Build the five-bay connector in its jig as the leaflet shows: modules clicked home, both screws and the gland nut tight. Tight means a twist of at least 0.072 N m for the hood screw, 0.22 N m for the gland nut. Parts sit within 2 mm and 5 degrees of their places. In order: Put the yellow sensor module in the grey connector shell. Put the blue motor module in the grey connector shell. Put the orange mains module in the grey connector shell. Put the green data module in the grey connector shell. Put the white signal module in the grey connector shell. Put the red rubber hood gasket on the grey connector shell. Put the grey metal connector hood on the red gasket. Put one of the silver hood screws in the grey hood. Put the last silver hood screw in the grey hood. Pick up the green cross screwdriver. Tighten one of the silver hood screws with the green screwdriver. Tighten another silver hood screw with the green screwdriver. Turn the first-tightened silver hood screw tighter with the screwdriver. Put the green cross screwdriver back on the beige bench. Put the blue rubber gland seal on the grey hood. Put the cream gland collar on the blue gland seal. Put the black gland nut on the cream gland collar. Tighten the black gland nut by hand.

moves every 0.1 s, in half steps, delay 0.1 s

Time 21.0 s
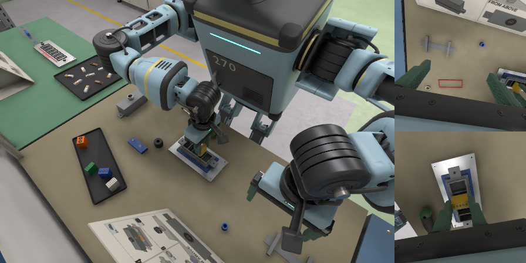C552 R502646348500600500436500424031e437582390 L537612283499600500423500564110e614565294

R501524498
R500524500
R500526500
R500524500 L500500500
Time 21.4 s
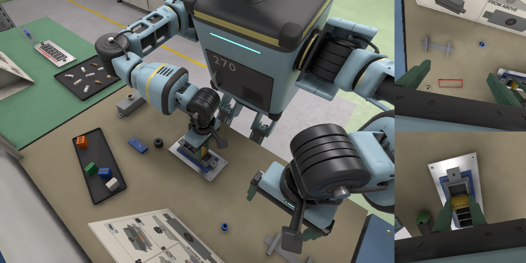C552 R502650348500600500435500424031e438585390 L537612283499600500423500564110e614565294

R500526500
R500516500500500500500
R500514500
R500508500
R500502500
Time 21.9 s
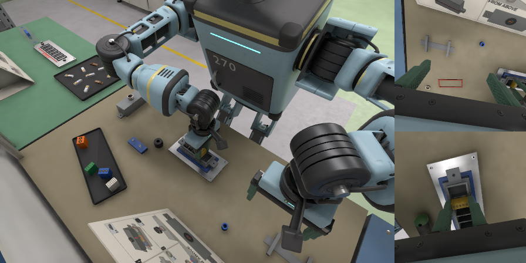C552 R502652348500600499435500424031e438586390 L538612284500600500423500564110e614565294

hold
hold
R500500500
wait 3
R500500500500500500510
